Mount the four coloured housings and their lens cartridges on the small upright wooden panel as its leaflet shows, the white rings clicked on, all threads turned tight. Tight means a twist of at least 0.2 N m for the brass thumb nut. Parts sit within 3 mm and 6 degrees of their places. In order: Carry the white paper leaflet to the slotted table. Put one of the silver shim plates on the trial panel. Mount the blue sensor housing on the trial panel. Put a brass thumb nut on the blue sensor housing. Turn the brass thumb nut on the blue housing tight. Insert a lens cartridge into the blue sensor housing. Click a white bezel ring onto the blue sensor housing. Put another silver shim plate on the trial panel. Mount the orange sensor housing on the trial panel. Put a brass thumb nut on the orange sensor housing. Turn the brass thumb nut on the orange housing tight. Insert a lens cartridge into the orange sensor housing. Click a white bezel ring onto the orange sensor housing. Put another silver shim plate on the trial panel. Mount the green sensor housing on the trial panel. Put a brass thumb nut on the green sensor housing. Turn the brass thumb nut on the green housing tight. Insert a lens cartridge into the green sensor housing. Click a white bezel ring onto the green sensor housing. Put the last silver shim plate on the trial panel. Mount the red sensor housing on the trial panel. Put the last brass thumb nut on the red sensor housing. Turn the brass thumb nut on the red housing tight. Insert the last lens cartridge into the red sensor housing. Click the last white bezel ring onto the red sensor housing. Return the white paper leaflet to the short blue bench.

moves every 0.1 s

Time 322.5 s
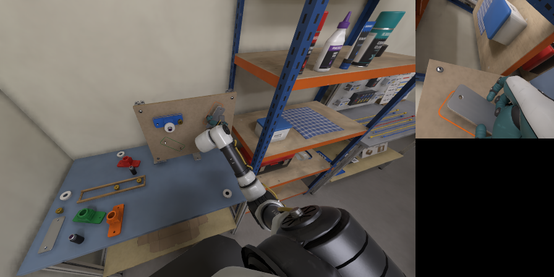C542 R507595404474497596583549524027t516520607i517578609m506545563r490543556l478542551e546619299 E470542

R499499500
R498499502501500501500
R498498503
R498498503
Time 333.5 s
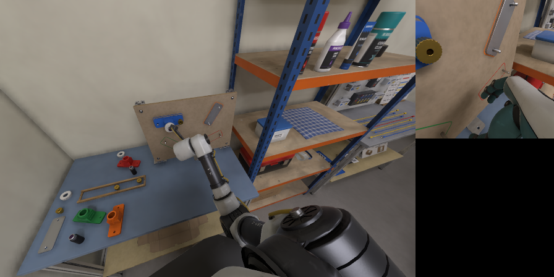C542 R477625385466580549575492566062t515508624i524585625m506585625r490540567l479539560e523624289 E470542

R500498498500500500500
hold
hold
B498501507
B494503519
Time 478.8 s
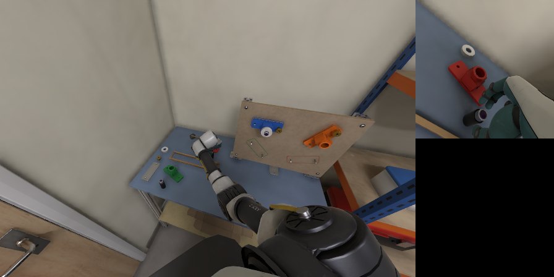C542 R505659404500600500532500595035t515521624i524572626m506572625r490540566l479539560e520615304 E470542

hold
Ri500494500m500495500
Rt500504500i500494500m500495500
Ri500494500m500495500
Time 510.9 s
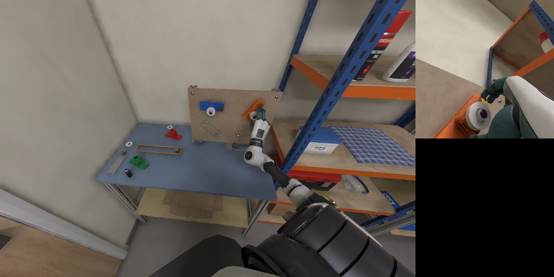C542 R561596408511500599526403497064t515507624i524586625m506585625r490541561l478540555e582607290 E470542

Rt500501500r500499505l500500502
R499498497r500500502
R498498494r500500501
R497498487r500500501l500500502
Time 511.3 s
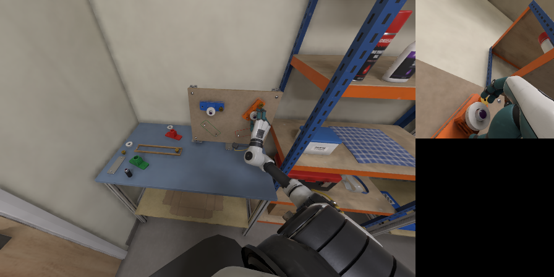C542 R561596407511500599526403497063t515507624i524586625m506585625r490540565l478540557e582607290 E470542

R496498479
R496499472
R496498469l501499501
R497498474
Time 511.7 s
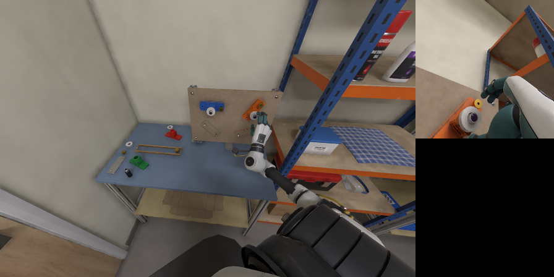C542 R560596397511500599525403498063t515507624i524586625m506585625r490540566l478540559e587605284 E470542

R498498486
hold
hold
hold
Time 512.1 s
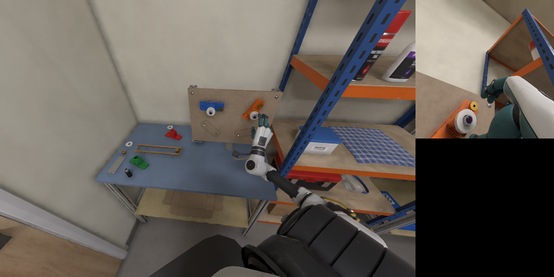C542 R559596394511500599526403497063t515507624i524586625m506585625r490540566l479539559e589605282 E470542

hold
Rt500498501i498503501m500495499
Rt500492501i496509501m499479490
Rt500486500i494514500m499465472
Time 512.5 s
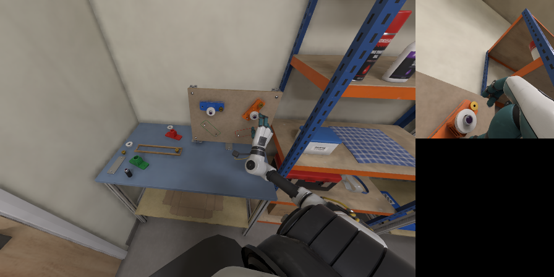C542 R559596394511500599526403497065t515502625i521593626m505570618r490540566l479539559e589605282 E470542

Rt501484498i494515498m500467458
Ri495510498m501481466
Rm501494483
Rm501498493
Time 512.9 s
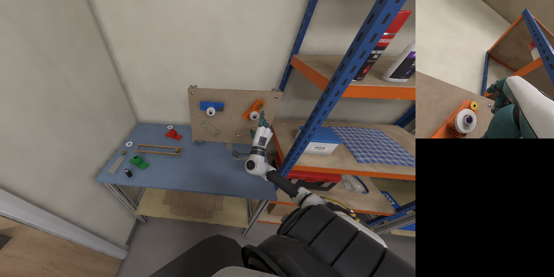C542 R559596394511500599526403497071t516489623i515605624m506544579r490540566l479539559e589605282 E470542

Rt500499500m500500495
Rm500500496
R498499496500501501500t500513501i500485502
R497499486499502503500i500481497
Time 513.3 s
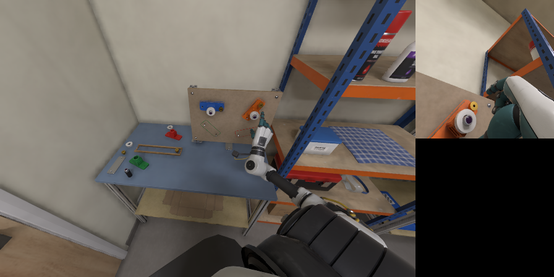C542 R559596393512500599526404497059t516495625i515596625m506544575r490540566l479539559e589605282 E470542

R496501477497503507500t500512500i500484494
R496505476494505511500t500508495i500492491
R497510480493506515500t500509491i500496492
R498516485493507516500t500505493i500497493
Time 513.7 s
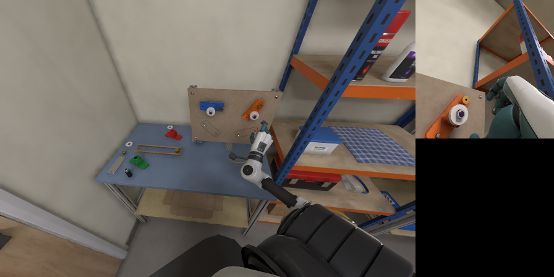C542 R559600385517510598541409502039t516509618i516582614m506544575r490540566l479539559e588608276 E470542

R499522488492507516500t499503493
R500527491492508517500t500502498i500499500
R501532493492508517500t500506498i500495499m500500498r500500498l500500499
R502536495492508517500t500502497i500499500m500500499r500501500l500500501
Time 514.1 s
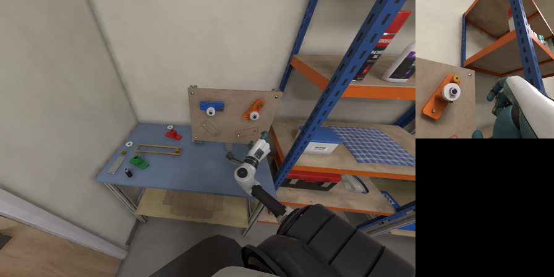C542 R559610381523523595559419506035t515512614i515580612m506544574r490540566l479539559e579617270 E470542

R502539497492507516500t500502499i500498499r500500499l500500499
R503541499492507516500t500498499i500503500m500500501r500500501l500500501
R503542500492507517500t500499498
R504542502492507517500
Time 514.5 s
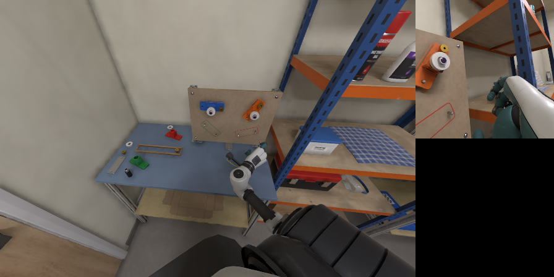C542 R561629381524540588578438507035t515513611i515581611m506544574r490540566l479539560e569622268 E470542

R504543502492508517500
R504542503492508516500
R504541504492507516500
R505539505492507517500
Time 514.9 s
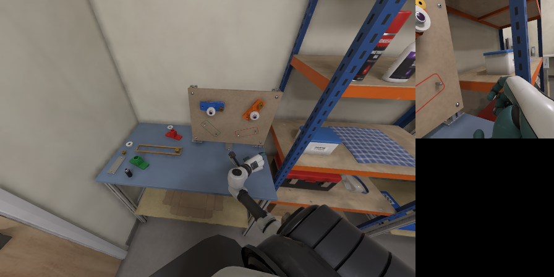C542 R563646382522554581590457504035t515512611i515581611m506544574r490540566l479539560e562625269 E470542

R505536505492507517500
R504533504492507517500
R503529504492507516500
R503524504492508516500
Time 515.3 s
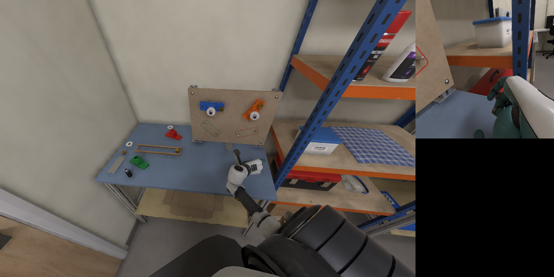C542 R565660383516566573598479498035t515512611i515581611m506544574r490540566l479539560e558626273 E470542

R503518504492508516500
R503512503492507517500
R502507502492506515500
R500502501495504509500
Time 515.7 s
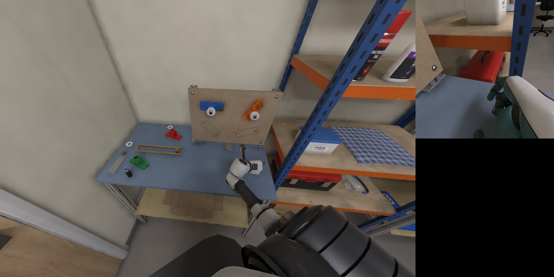C542 R566666384507576565599499490035t515512611i515581611m506544574r490540566l479539560e558625278 E470542

hold
hold
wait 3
R499498498
hold
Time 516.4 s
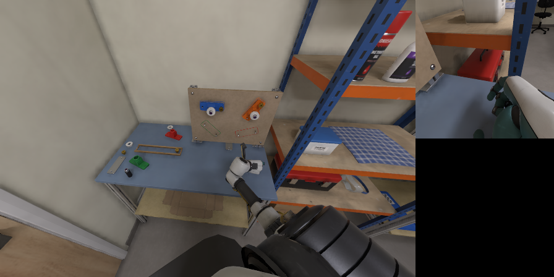C542 R566665384507577564599500489035t515512611i515581611m506544574r490540566l479539560e558624279 E470542

hold
hold
B501500500
B506502500
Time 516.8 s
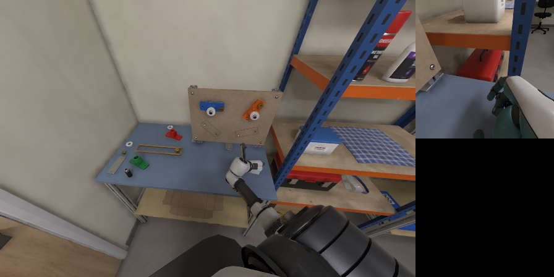C542 R566665384507576564599500489035t515512611i515581611m506544574r490540566l479539560e558624279 E470542

B515504500
R498499501 B526505499
B535507499
B541509500
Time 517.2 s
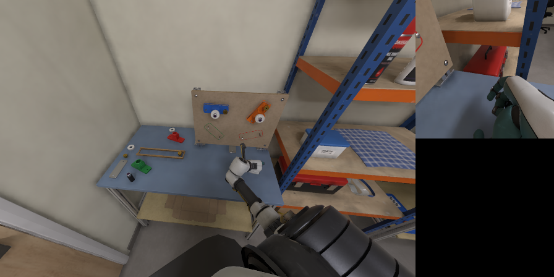C542 R565665385507576564599500489035t515512611i515581611m506544574r490540566l479539560e558625279 E470542

B545510500
B547510500
B546510499
B542509499
